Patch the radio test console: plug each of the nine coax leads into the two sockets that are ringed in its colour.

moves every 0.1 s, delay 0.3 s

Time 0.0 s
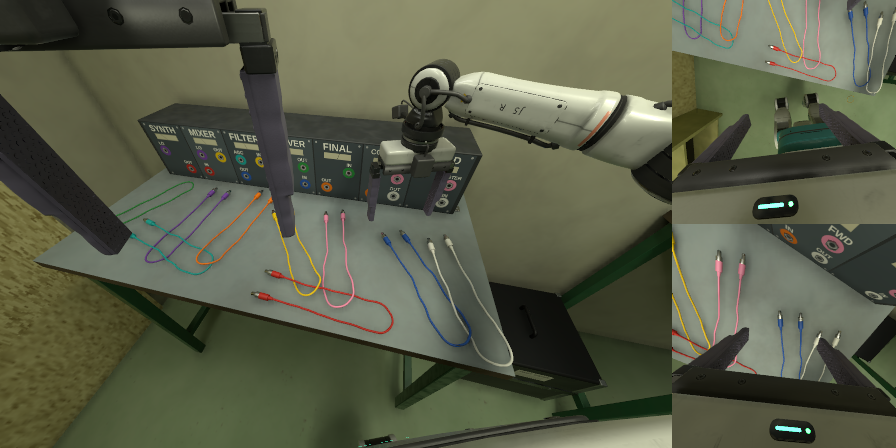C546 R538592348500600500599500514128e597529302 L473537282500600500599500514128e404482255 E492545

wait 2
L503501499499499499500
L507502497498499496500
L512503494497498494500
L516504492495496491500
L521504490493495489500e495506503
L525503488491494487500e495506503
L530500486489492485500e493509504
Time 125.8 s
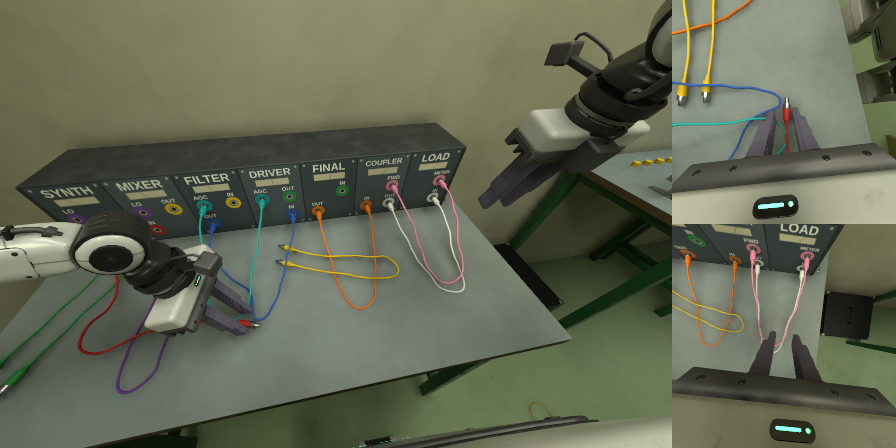C546 R574568331496596529599500514030e631530268 L455617295529596503507501400030e375529254 E492545

hold
hold
L500500496
L499490497499499500500
L498477498499497500500
L495463503499488500500
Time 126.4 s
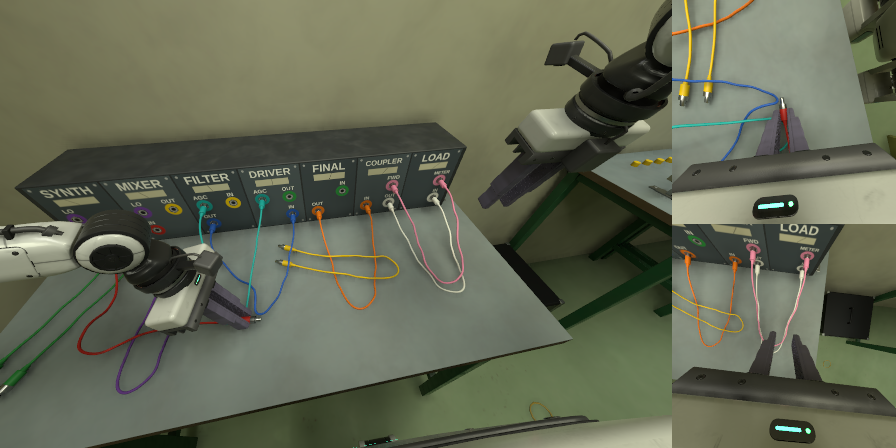C546 R574568331496596529599500514030e631530268 L455617296529596503507501400013e375529254 E492545

L489455506500479500500
L480456510500476500500e491486475
L472462512500475500500e492491475
L464471515499475500500e491497474
L457481517499475500500e492502476
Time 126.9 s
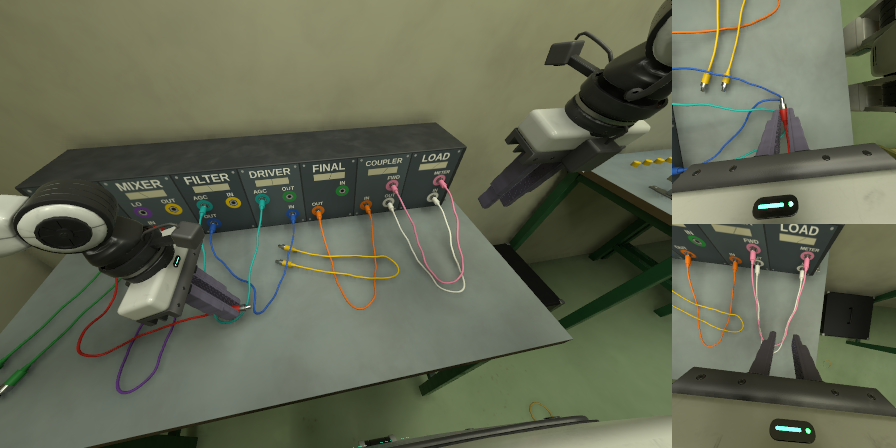C546 R574567331496596529599500514030e631530268 L451599297528596509529501404013e372523245 E492545

L453491519500475500500e493506478
L451498520500475501500e493507480
L451505520500475501500e496508487
L452508520500475501500e497507490
L454511521500475501500e498506495
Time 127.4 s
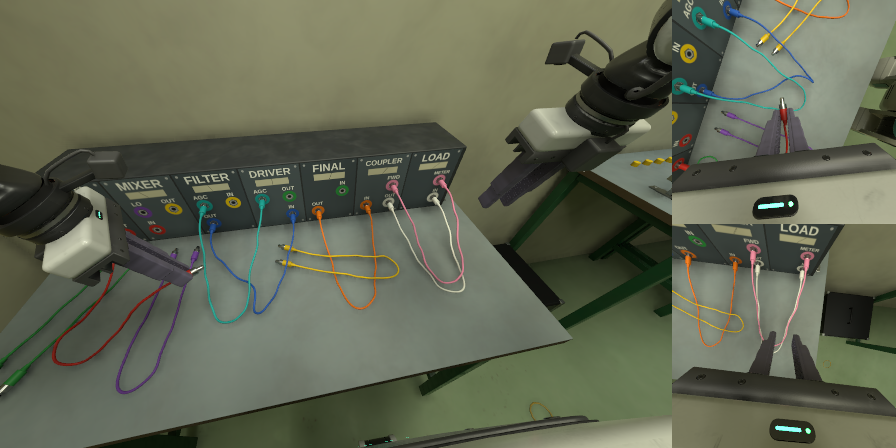C546 R574567331496596529599500515030e631530268 L431588305523595520567499426013e368524234 E492545

L455513524501475501500e500502501
L457516527501475501500
L461518529500475500500
L466521531500475500500
L471523532501476501500
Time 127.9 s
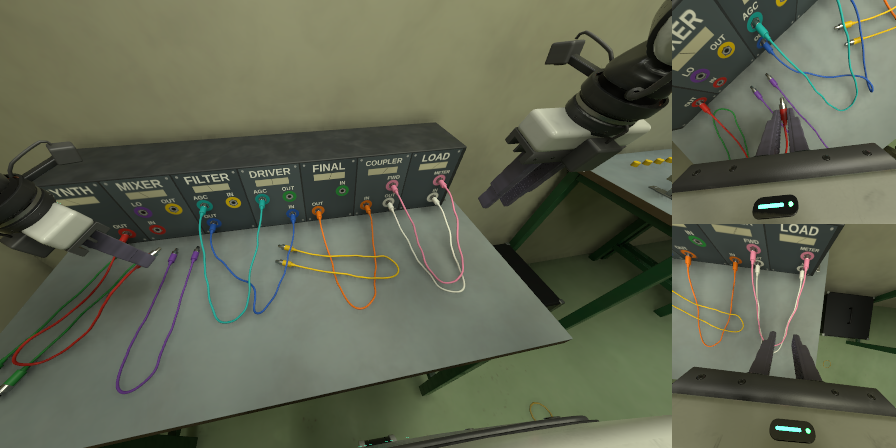C546 R574567331496596529599500514030e631530268 L405593316510596527594500466013e367527229 E492545

L480522529501480501500
L488519525501484501500
L493515519501491501500
L497510513
L499505507500500500500
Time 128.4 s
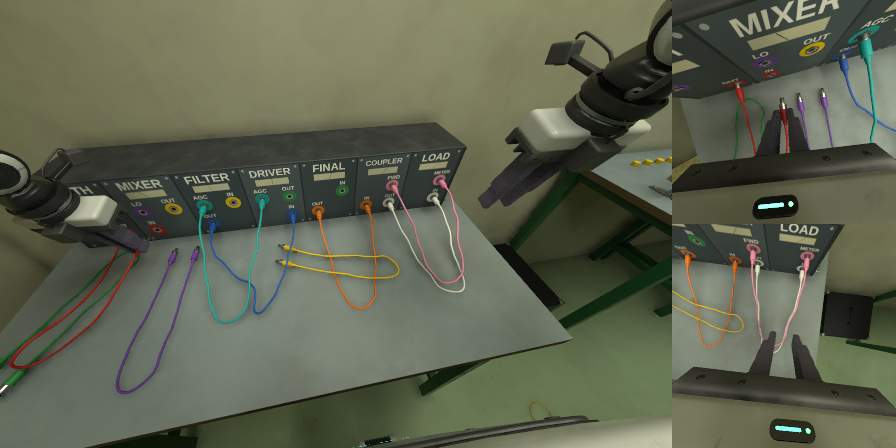C546 R574567331496596529599500514030e631530268 L387604332497596529599500510013e370527241 E492545

hold
hold
hold
L499498507
L497497515500500499500e506497511
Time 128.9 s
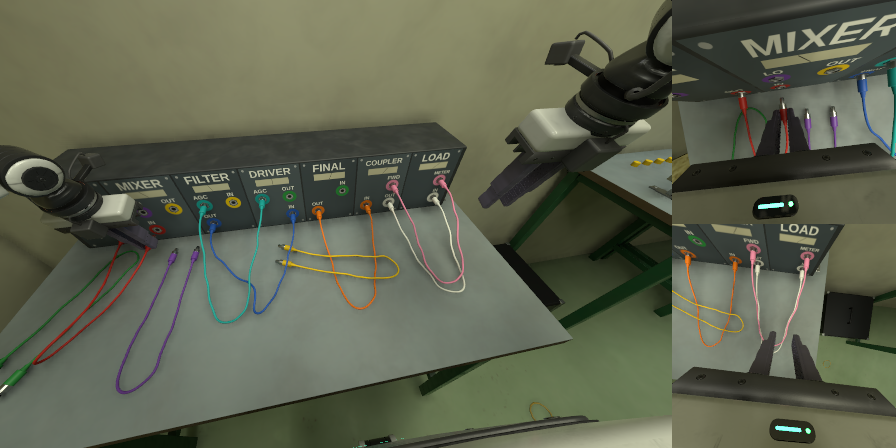C546 R574567331496596529599500514030e631529268 L385609339494596529598500518013e372528248 E492545

L497498517e508495514
L497499516e508498515
L497499517
L496498520
L497499516
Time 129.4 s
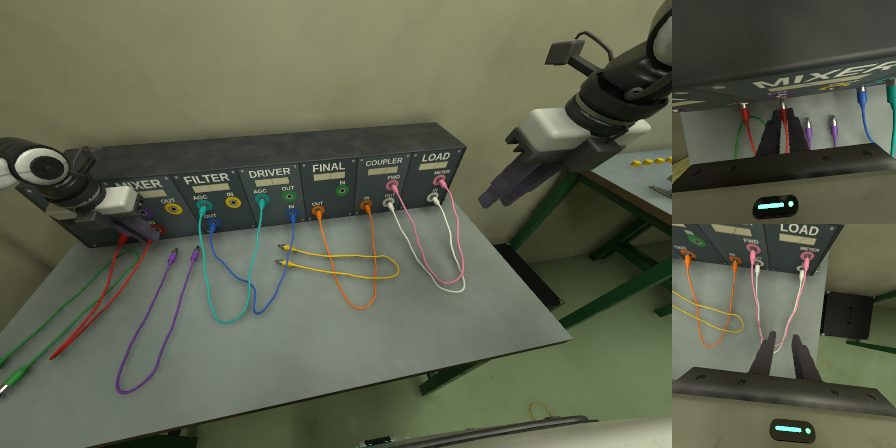C546 R574567331496596529599500514030e631530268 L384608344496596528598499518013e374527252 E492545

L497498513
L499498506
L500498498
L500498497
hold
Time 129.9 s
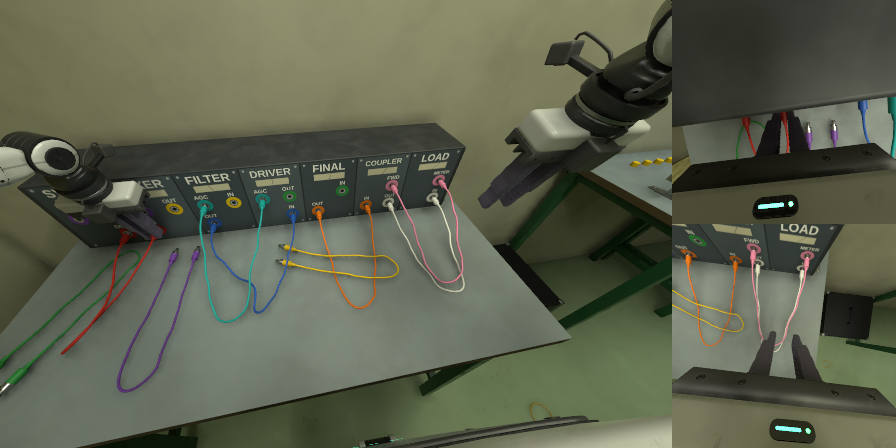C545 R574567332496596529599500514030e631530268 L383609347496597525598499518013e377528258 E492545

L500498497
hold
L500499499
hold
L500499499
hold
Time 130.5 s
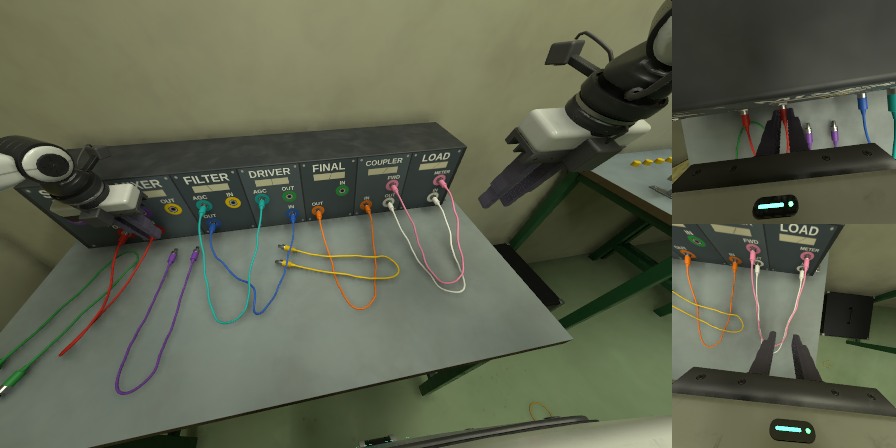C546 R574567331496596529599500514030e631529267 L383608346495596529598499518013e376528254 E492545

L500500500
hold
hold
hold
L500500500500500500517
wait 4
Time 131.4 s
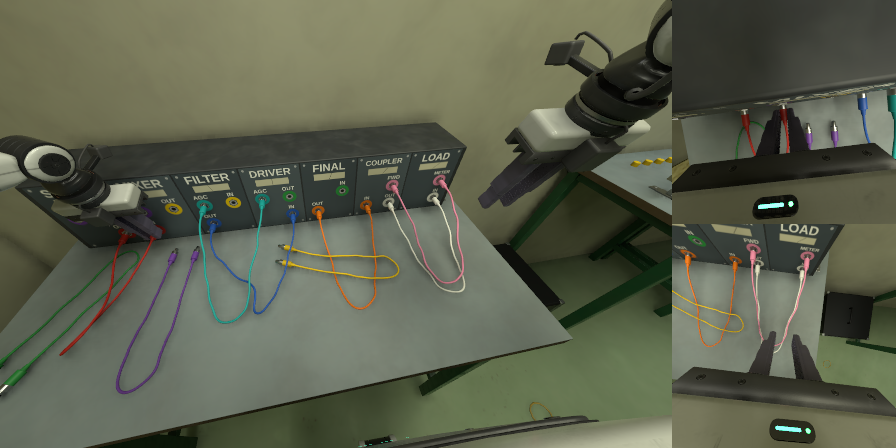C546 R574567331496596529599500514030e631530268 L383608346495596529598499518013e376528254 E492545

hold
hold
L501494496
L502485491
L504476485
L509470482500501500500
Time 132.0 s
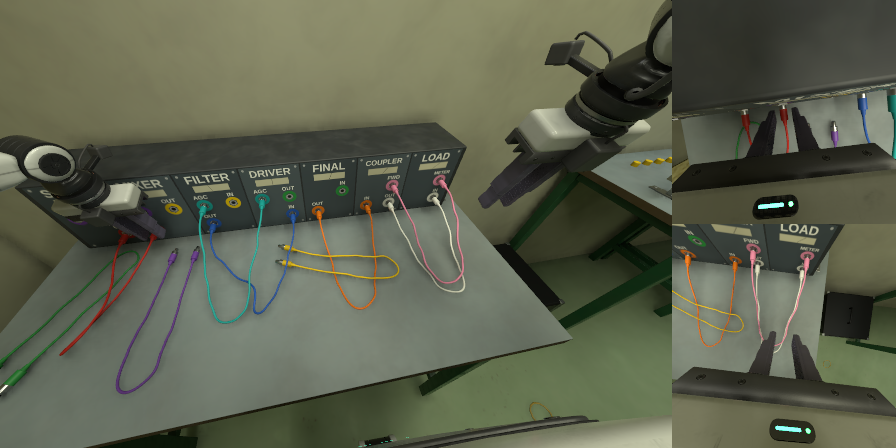C546 R574567331496596529599500514030e631530268 L383608346495596529598499518030e376528254 E492545

L517475481
L527487481500501500500
L527507485499502500500e499497496
L519526492
L511533497500501500500
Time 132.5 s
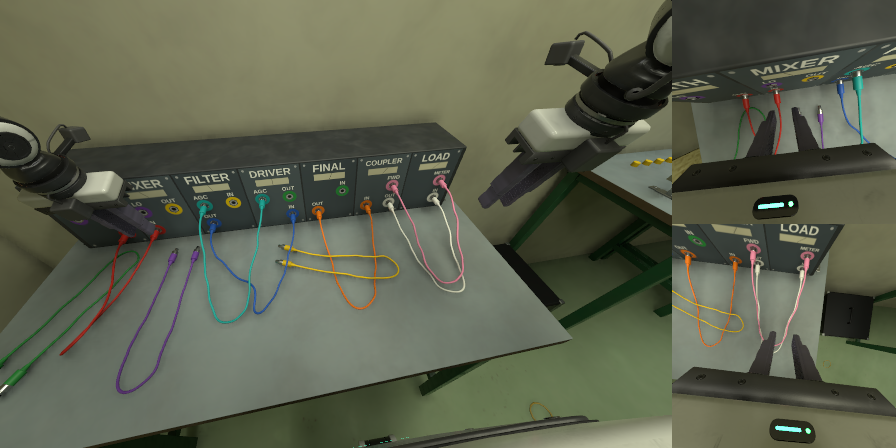C546 R574567331496596529599500514030e631530268 L390596338495595529598500517030e372524246 E492545

L504530499500501500500
L501525499
L500522500
L500519500
L500516500
